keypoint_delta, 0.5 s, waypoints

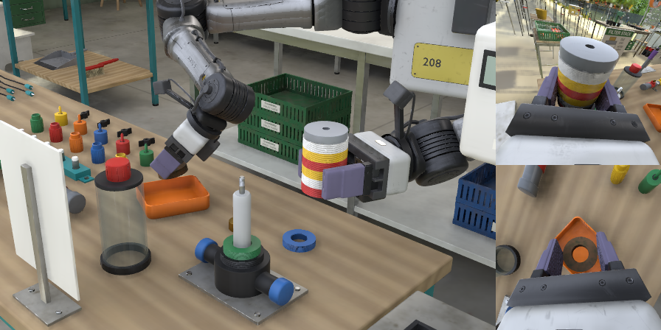R -145 494 1109, -63 75 18, 26 -1 97, 55. L 91 353 755, -93 0 -38, -38 0 93, 56. Base. Camera 582, 0 41 91, 100 0 0

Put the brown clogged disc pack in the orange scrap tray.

R498542500502499503499499495 L500500500501499496498499504 B500500500
